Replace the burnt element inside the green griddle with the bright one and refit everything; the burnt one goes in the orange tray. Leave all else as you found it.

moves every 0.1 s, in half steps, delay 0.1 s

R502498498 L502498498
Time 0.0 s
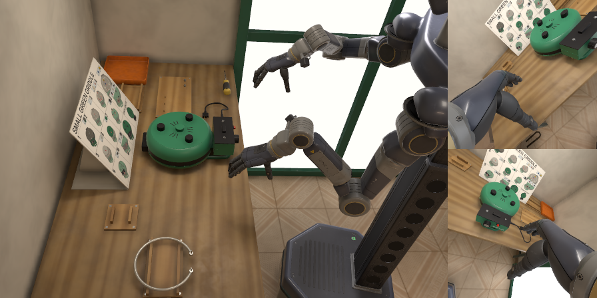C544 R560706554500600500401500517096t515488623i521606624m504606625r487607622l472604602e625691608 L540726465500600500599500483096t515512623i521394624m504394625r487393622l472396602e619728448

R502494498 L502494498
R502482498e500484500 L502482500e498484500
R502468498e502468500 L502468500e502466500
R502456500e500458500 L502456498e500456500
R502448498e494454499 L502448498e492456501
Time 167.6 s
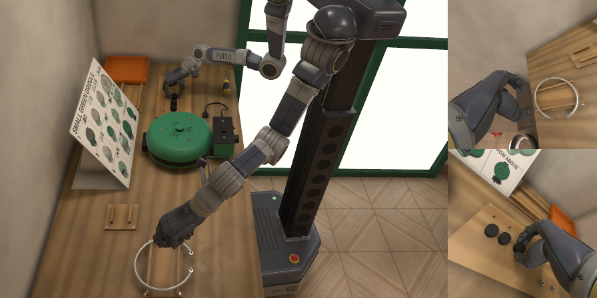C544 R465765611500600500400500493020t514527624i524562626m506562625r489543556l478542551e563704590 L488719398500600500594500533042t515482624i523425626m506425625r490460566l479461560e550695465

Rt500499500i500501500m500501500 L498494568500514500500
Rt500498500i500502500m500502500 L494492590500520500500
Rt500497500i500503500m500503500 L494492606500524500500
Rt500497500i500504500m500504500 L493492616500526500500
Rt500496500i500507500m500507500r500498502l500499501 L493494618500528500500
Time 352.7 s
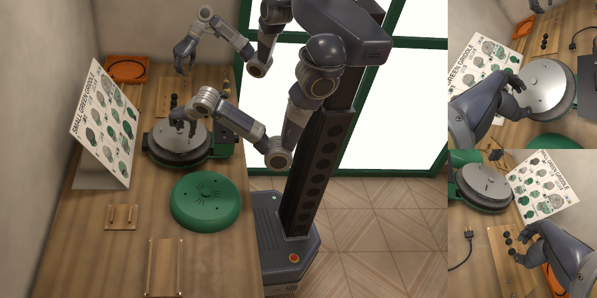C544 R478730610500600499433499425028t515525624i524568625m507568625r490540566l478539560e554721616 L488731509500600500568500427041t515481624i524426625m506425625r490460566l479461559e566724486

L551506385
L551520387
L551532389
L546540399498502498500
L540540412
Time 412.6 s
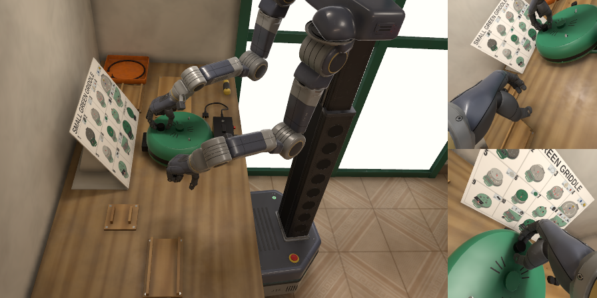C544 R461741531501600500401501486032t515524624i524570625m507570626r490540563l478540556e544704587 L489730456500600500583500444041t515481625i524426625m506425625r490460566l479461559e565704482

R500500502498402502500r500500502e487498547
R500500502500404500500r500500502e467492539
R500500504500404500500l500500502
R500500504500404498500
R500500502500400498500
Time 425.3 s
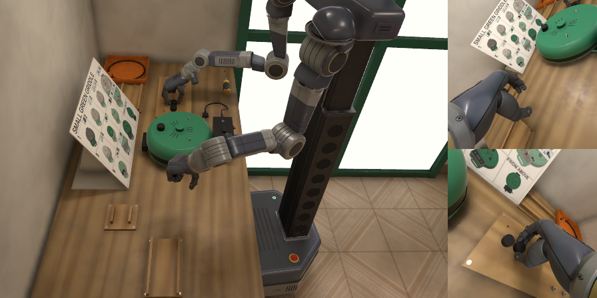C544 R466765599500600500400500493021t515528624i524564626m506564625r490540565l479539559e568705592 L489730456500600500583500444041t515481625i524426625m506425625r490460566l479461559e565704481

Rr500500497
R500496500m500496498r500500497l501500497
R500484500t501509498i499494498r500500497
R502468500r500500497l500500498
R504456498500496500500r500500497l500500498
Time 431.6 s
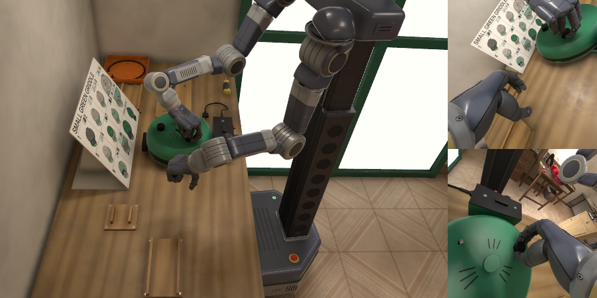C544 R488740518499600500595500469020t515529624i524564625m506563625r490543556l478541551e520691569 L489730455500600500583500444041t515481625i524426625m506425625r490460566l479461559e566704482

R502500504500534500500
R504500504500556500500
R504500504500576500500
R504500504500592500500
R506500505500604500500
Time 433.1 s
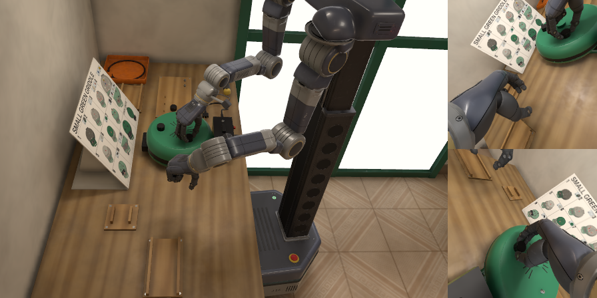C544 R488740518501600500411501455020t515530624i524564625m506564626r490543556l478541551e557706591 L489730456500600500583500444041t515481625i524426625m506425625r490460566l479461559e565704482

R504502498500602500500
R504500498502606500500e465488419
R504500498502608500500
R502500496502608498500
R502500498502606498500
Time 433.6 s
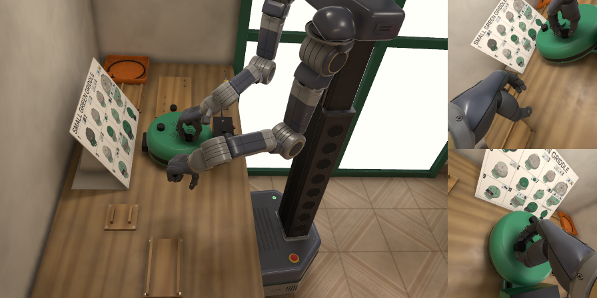C544 R488740518500600499409500540020t515529624i524564625m506564625r490543556l478541551e550703576 L489730456500600500583500444041t515481625i524426625m506425625r490460566l479461559e565704482

R502500498502590500500
R502500498500566500500
R502496498500538498500
R502494498
R502494500500502500500
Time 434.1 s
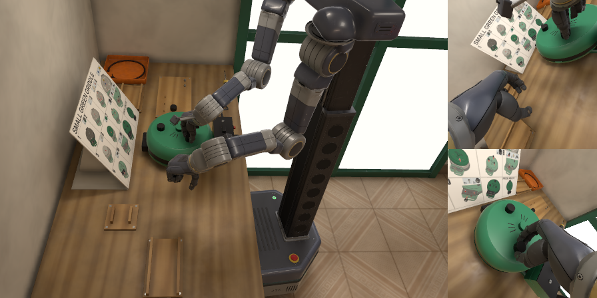C544 R488740518500600500458500591020t515529624i524564625m506564625r490543556l478541551e544695557 L489730455500600500583500444041t515481625i524426625m506425625r490460566l479461559e565704482

hold
hold
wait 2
R502494498500498500500t502507499i499494499m500497499
R502494498500494500500t500501500i500499500m500499500
R502496500498486500500t500499500i500501500m500501500
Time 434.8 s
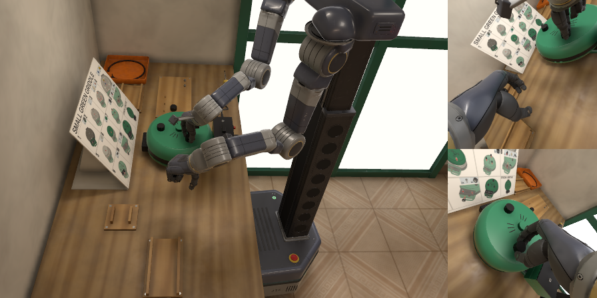C544 R488740518501600500458500591021t515529624i524565626m506564626r490543556l478541551e544695557 L489730456500600500583500444041t515481625i524426625m506425625r490460566l479461559e566704482

R502496500498474500500t500497500i500502500m500502500
R502498500500448500500t500496499i500503499m500503499
R502500502500424500500t500496500m500503499
R504500504500408500500i500502499m500502499
R504500504500398500500i500501500
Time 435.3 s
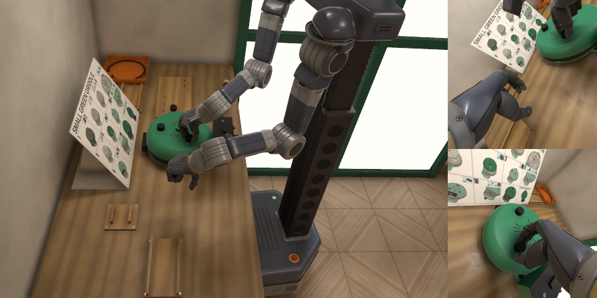C544 R488740517501600500421501561029t515525624i524569625m506569625r490543556l478541551e548702571 L489730455500600500583500444041t515481625i524426625m506425625r490460566l479461559e565704482

R503500506500394500500m500501500r500500503l500499503
R504500504498394500500r500499504
R502500504498398500500r500499503l501498506
R502500504500404502500r500498504l500500503
R500500504500410502500r500498504l500500503
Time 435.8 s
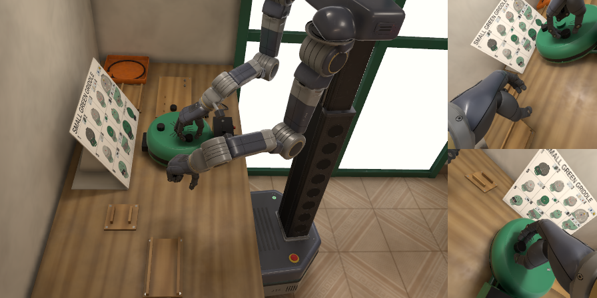C544 R489740518501600501403501476031t515524624i524570625m506570625r490542560l478540554e556706589 L489730456500600500583500444041t515481625i524426625m506425625r490460566l479461559e565704481

R500500504498412500500l500500502
R500500502498412500500m501500500r500500502
R498500502500412500500r500500502l501500501
R500500502500410500500r500500502l501500501
R502498502500404500500r500500502
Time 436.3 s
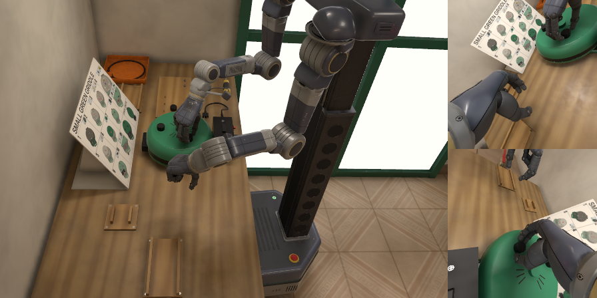C544 R488740518500600501462501407031t515524624i524570625m507570625r490540565l478540558e553705588 L489730456500600500583500444041t515481625i524426625m506425625r490460566l479461559e565704481

R502500502500396500500l500499501
R502500500500392500500e418476446
R502498500500392500500
R502498498498392500500
R500498502500394500500
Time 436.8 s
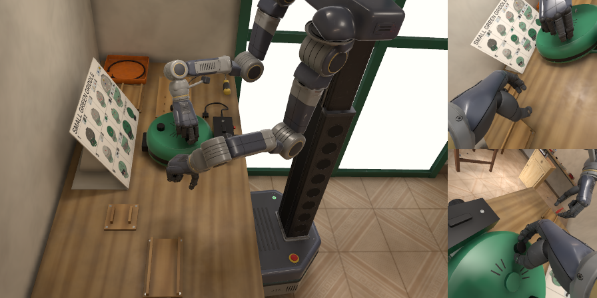C544 R488740518499600500558501418031t515524624i524570625m507570625r490540566l478539559e531698575 L489730456500600500583500444041t515481625i524426625m506425625r490460566l479461559e566704482

R502498502500412500500
R502498502500434500500
R504500502500462500500
hold
R502498502500498500500
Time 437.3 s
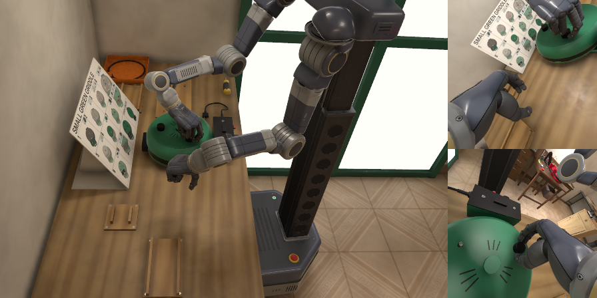C544 R488740518500600500595500468031t515524624i524570625m507570625r490540566l478539559e521691569 L489730455500600500583500444041t515481625i524426625m506425625r490460566l479461559e566704482

hold
Rt500503500i500498500m500498500
Rt500505500i500496500m500495500
R502500502500502500500t500505500i500496500
Rt500499500i500495500m500495500
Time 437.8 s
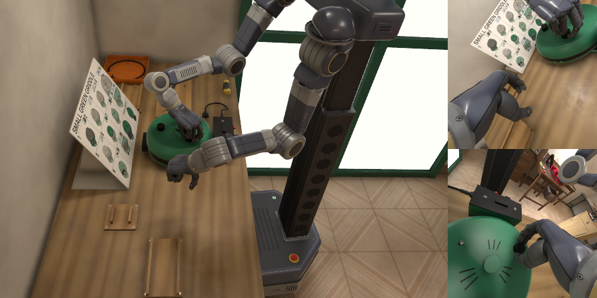C544 R488740518500600500595500468026t515526625i524567625m507566625r490540566l478539559e520691569 L489730455500600500583500444041t515481625i524426625m506425625r490460566l479461559e566704482

R502500502500502500500t500499500i500495500m500495500
Ri500495500m499500500
R502498502500504502500t500503499i499500499m500499499
R502498502500506502500t501508498i499498499m500497498r500500499
R500500502498510500500t501510498i499497499m500495498r500500497l501500497
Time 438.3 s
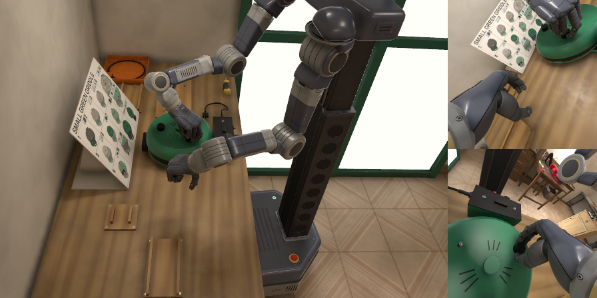C544 R488740518499600500594501466023t515526624i524563625m506565625r490540566l478539559e521691570 L489730455500600500583500444041t515481625i524426625m506425625r490460566l479461559e566704482

R502500502498520500500t501508498
R504498502500534500500i499496499r500500497
R502498500500554500500r500500497l501501497
R502498500500572500500t502508499r500500497
R502498502500588500500r500500497
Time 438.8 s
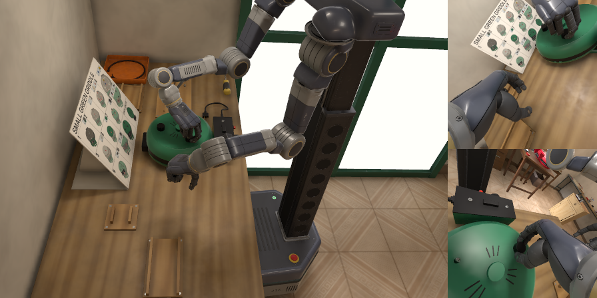C544 R488740518500600500576500436021t515527624i523563625m506564625r490540561l479539555e530697574 L489730455500600500583500444041t515481625i524426625m506425625r490460566l479461559e566704482

R502500500500598500500r500500497l500500498
R502500500500602500500t501509498i500496499l500500498
R502500502500604500500t501510498i500495499m500495499r500501498
R502500502500602500500t501511497m500494498l500501499
R502500502500598500500l500501499
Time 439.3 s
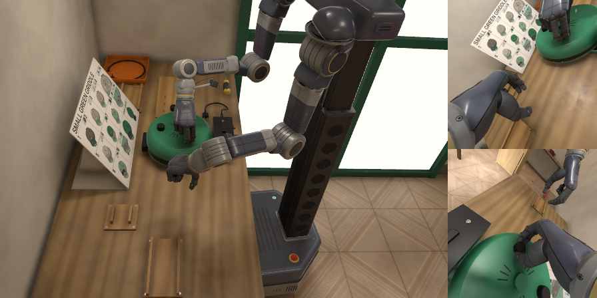C544 R488740518500600501502501400021t514528624i524563625m507564625r491540558l479540552e547704583 L489730456500600500583500444041t515481625i524426625m506425625r490460566l479461559e566704482

R502500502500594502500t502510497r499501499
R502500500500590502500l500501499
R502500500500588500500
R502500500500588500500t503510498r500501499
R502500502500588500500
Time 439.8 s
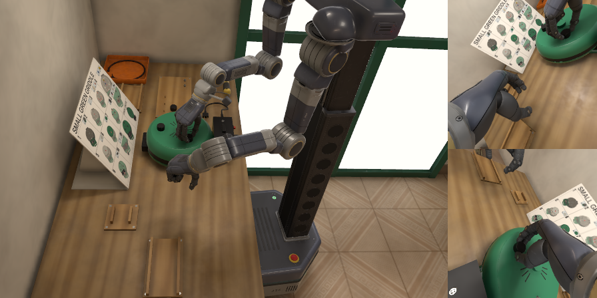C544 R488740518500600500418501443021t514528624i524563625m507564625r490541557l478542551e558706591 L489730456500600500583500444041t515481625i524426625m506425625r490460566l479461559e565704481

R502500502500594500500
R502500500500602500500
R502500502500604500500
R500500502500606498500e468480410
R500500502500606498500
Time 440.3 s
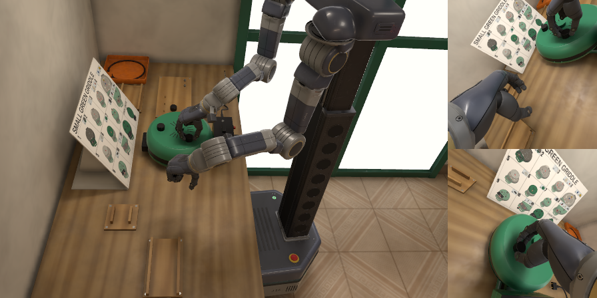C544 R488740518500600499405500532021t515528624i524563625m507563625r490542556l478542551e550703575 L489730456500600500583500444041t515481625i524426625m506425625r490460566l479461559e565704482

R502500502502604500500
R502498502502588500500
R502498502500566498500
R502498502498538498500
hold
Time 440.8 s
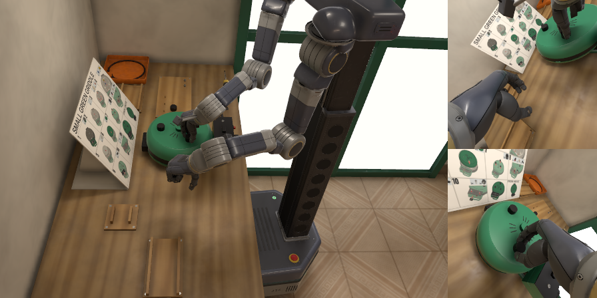C544 R488740518500600500454500589021t515528624i524563625m507563625r490542556l478542551e544696558 L489730455500600500583500444041t515481625i524426625m506425625r490460566l479461559e565704482

R502498502500502500500
hold
Rt501509498m499495498r500501500
R502498502500498500500t501504499i499498499m500498499
R502498502500496500500t500499500i500501500m500501500r500499500
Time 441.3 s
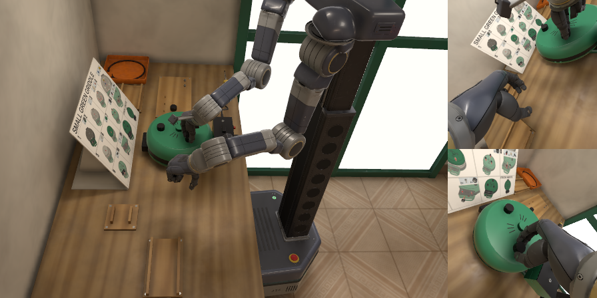C544 R488740518501600500459500591021t515528624i524563625m507563625r490542556l478542551e544695557 L489730455500600500583500444041t515481625i524426625m506425625r490460566l479461559e566704482

R502500502500488500500t500498500i500502500m500502500r500499500
R502500502500476500500t500497500i500503500m500503500
R502498502498454500500t500496500i500504500m500504500
R502498502498430500500t500497500
R502500502500410502500t500499500i500503500m500503500r500499502l500499501
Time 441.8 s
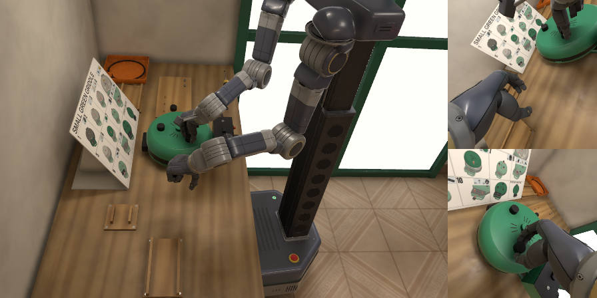C544 R488740518501600500435501576029t515524624i524568625m507568625r490541556l478542551e547700566 L489730455500600500583500444041t515481625i524426625m506425625r490460566l479461559e566704482

R502500502500398502500r500499504l500499503
R504500502500394500500t500501500l501497504
R502500502500394500500r500500506l501499505
R502498502500398500500
R502498502498404500500r500500504l500499503
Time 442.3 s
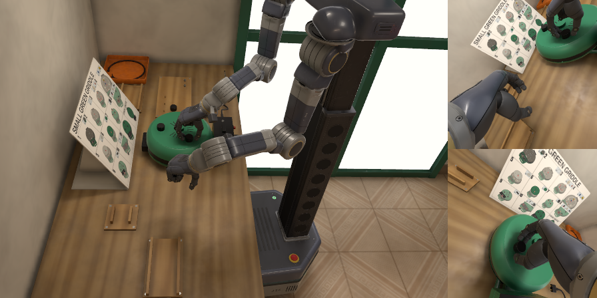C544 R488740518501600501401501489031t515524624i524570625m507570625r490540562l479539556e556705588 L489730456500600500583500444041t515481625i524426625m506425625r490460566l479461559e565704482

R500500502498408500500l500500502
R500500502498412500500r500500502l500500502
R500500502500414502500
R500500502500412502500
R502500502500410500500
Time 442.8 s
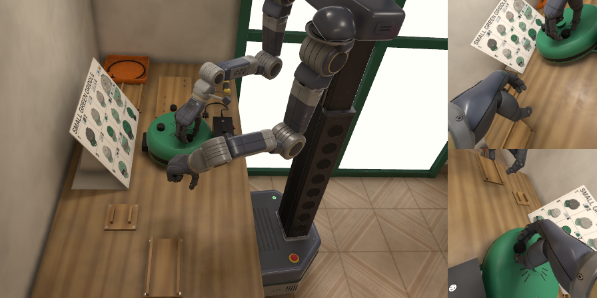C544 R488740518500600501444501417031t515524624i524570625m507570625r490540566l479539559e556706590 L489730456500600500583500444041t515481625i524426625m506425625r490460566l479461559e565704481

R502498502500404500500
R502498502498398500500
R502498500498394500500e419478448
R502498500500392500500
R502498500500390500500
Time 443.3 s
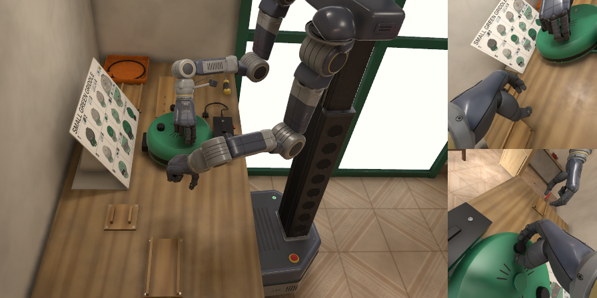C544 R488740518500600500536500407031t515524624i524570625m507570625r490540566l479539559e537701578 L489730456500600500583500444041t515481625i524426625m506425625r490460566l479461559e566704482

R502498502500392500500
R502498502500408500500
R502498502500430500500
R502498502500456500500
R502500502500482500500
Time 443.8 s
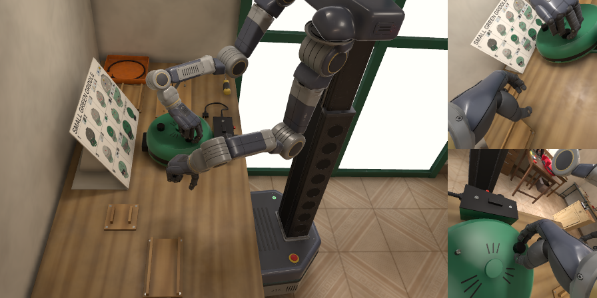C544 R488740518500600500594500465031t515524624i524570625m507570625r490540566l479539559e521691569 L489730455500600500583500444041t515481625i524426625m506425625r490460566l479461559e566704482

R502500502
hold
Rt500501500i499499500m500499500
Rt500505500i499495500m500495500
hold
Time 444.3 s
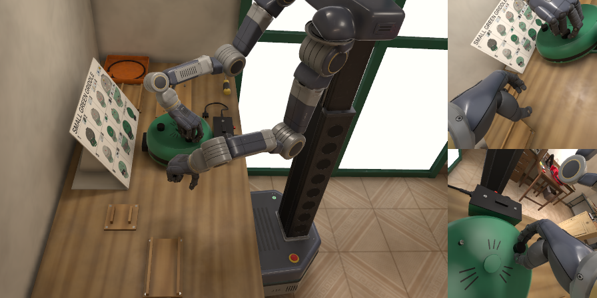C544 R488740518500600500595500468028t515525624i524568625m507569626r490540566l479539559e520690569 L489730456500600500583500444041t515481625i524426625m506425625r490460566l479461559e566704482

R502498502500502502500t500505500i500495500m500494500
Rt500499500i500495500m500494500
R504500502500502500500t500501500i500499500m500499500
R502500502500504500500t500506499i500498499m500498499r500500499
R502500502500506500500t501512498i500497499m500497498r500500497l500500498
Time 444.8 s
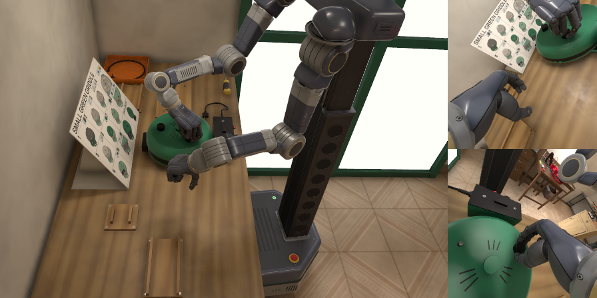C544 R488740518499600500594501467023t515526625i524564626m507564626r490540566l479539559e521691569 L489730455500600500583500444041t515481625i524426625m506425625r490460566l479461559e566704482

R502500502500508500500t501514496i499495498m499495497l501500497
R502498502500516500500r500500497
R504498502500530500500t502513497i499493499m499493498r500500497l501501497
R504498502498550500500m500493498
R504498500498570500500i499493498r500500497l500500498
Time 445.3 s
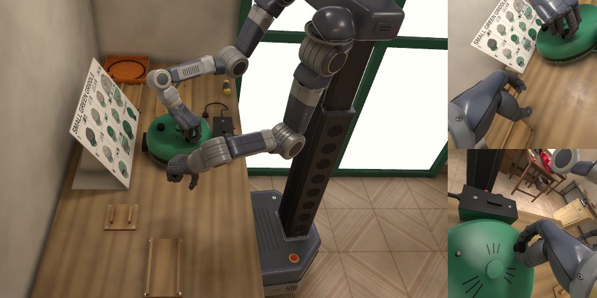C544 R488740518500600500583500444020t514528625i524563626m506563625r490540561l479540555e526695573 L489730455500600500583500444041t515481625i524426625m506425625r490460566l479461559e566704482

R502498502500586500500i499494498m500494498r500500497l500500498
R502500502500596500500
R502500502500602500500r499501498l500501498
R502500502500604500500
R502500502500602500500
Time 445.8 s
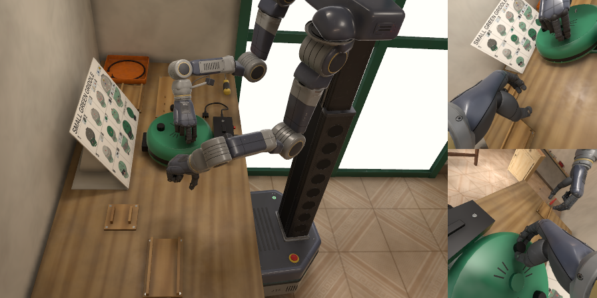C544 R488740518500600500505500400020t514529625i524564626m506563626r490541558l479541552e547704583 L489730455500600500583500444041t515481625i524426625m506425625r490460566l479461559e566704482

R502500502500598500500t503513496r500501498l500501499
R502500502500594502500
R502500500502590502500
R504500500502588500500t502512497i499493498r500502499
R504500500500588500500
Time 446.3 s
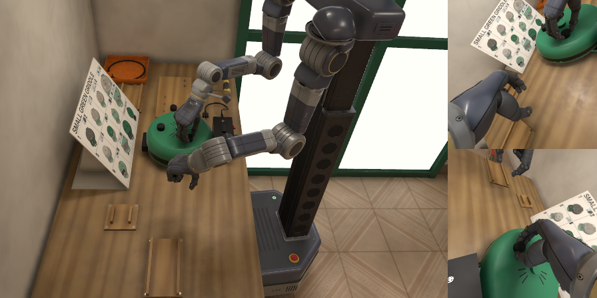C544 R488740518500600501431501427020t515529624i524564626m506564626r490542556l478542551e558706591 L489730456500600500583500444041t515481625i524426625m506425625r490460566l479461559e565704482

R502500500500588500500
R502500500502592500500
R502500500502600500500
R502500502500604500500
R502500502500606500500e468482414
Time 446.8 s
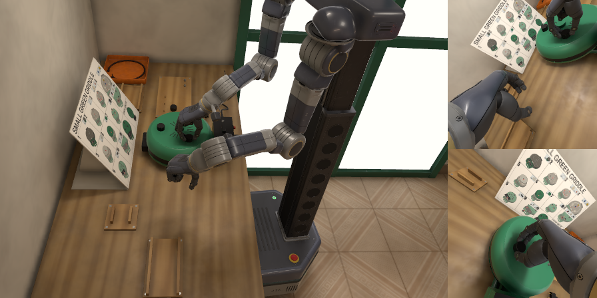C544 R488740518501600500402501518020t515529624i524564626m506563626r490543556l478542551e552704581 L489730456500600500583500444041t515481625i524426625m506425625r490460566l479461559e565704482

R502500502500606500500
R502498502500606500500
R502498502500592500500
R502498502500570500500
R502498502500542500500
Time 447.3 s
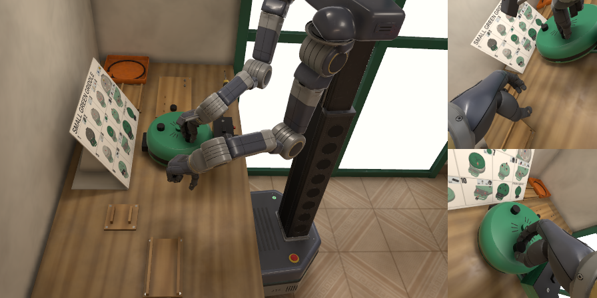C544 R488740518500600500453500588020t515528624i524564625m506563625r490543556l478542551e544696559 L489730455500600500583500444041t515481625i524426625m506425625r490460566l479461559e566704482

R502498502500516500500
hold
hold
Rm500495498
R502498502500498500500t501506499i499497499m500498499
R502498502500494500500t500499500i500501500m500501500
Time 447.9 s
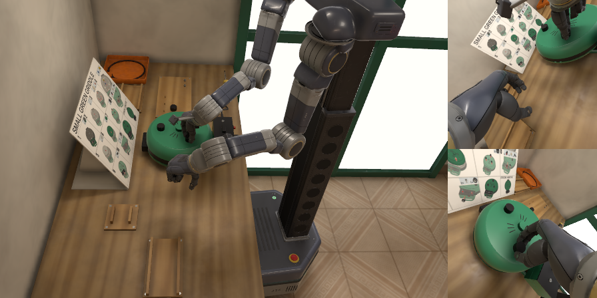C544 R488740518500600500459500591020t515528624i524564625m506563625r490543556l478542551e544695557 L489730455500600500583500444041t515481625i524426625m506425625r490460566l479461559e566704482

R502498502500486500500t500498500i500502500m500501500
R502498502500474500500t500497500i500502500m500503500
R502500502498450500500t500496500i500503500m500504500
R502500502498426500500i500504500m500505500r500498502l500499501
R502500504500408500500r500499504l501497503
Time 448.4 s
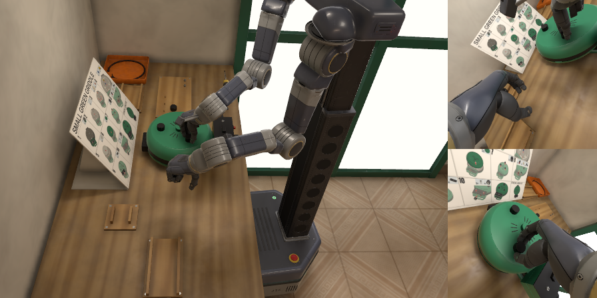C544 R488740518501600500433501574028t515524625i524568626m506568626r490543556l478542551e547700567 L489730455500600500583500444041t515481625i524426625m506425625r490460566l479461559e566704482

R502500502500396500500r500498507l501498505
R502500502500392500500t500501500l500499503
R504498502500394500500r500500504l500500502
R504498502498400500500r500500502l500500502
R502498502498408502500r500500502
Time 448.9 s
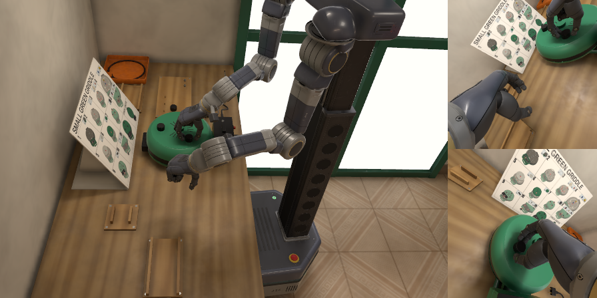C544 R488740518501600501400501495031t515524625i524570626m506570626r490541563l478539556e554705586 L489730456500600500583500444041t515481625i524426625m506425625r490460566l479461559e565704482

R500500502500412502500
R500500502500414500500r500500502l501500502
R500500502498414500500r500499501
R500498502498412500500r500499501
R502500502500410500500l500500501
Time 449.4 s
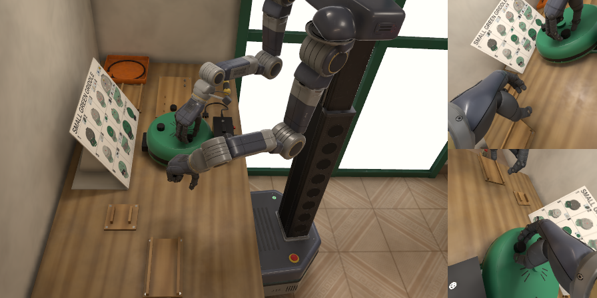C544 R488740518500600501445501416031t515524625i524570626m506570626r490540566l479539559e556706590 L489730456500600500583500444041t515481625i524426625m506425625r490460566l479461559e565704482

R502500500500404500500
R502498500500396500500e429486450
R500498500498392500500
R502498500498392500500
R502498502500392502500
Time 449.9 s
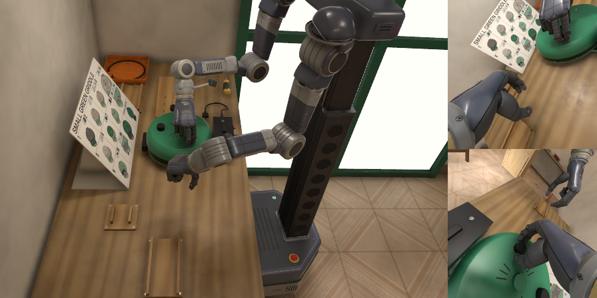C544 R488740518500600500528500404031t515524625i524570626m506570626r490540566l479539560e542703580 L489730456500600500583500444041t515481625i524426625m506425625r490460566l479461559e565704482

R502498502500392502500
R502498502500408500500
R502498502500432500500
R502498502500460500500
hold
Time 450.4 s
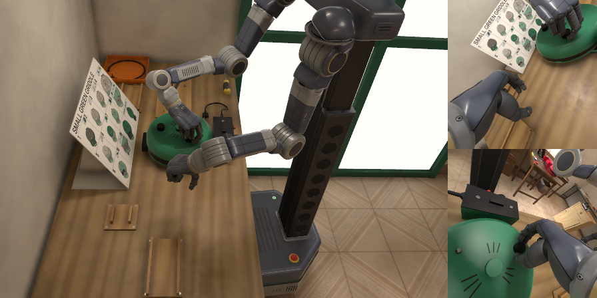C544 R488740518500600500593500462031t515524625i524570626m506570626r490540566l479539560e522692570 L489730455500600500583500444041t515481625i524426625m506425625r490460566l479461559e566704482

R504500502500498500500
hold
hold
hold
Rt500506500i500494500m500494500
R502498502500502500500
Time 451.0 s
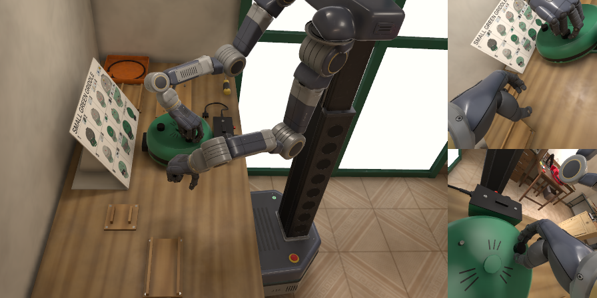C544 R488740518500600500595500468029t515525625i524569626m506569626r490540566l479539560e521691570 L489730455500600500583500444041t515481625i524426625m506425625r490460566l479461559e566704482

Rt500503500i500494500m500494500
R502500502500502500500t500500499i500494500m500494500
Ri500494499m500499499
R502498502500504500500t500506499i499498499m500498499
R500498502500508500500t501512498i499498499m500497498r500500498l500500498
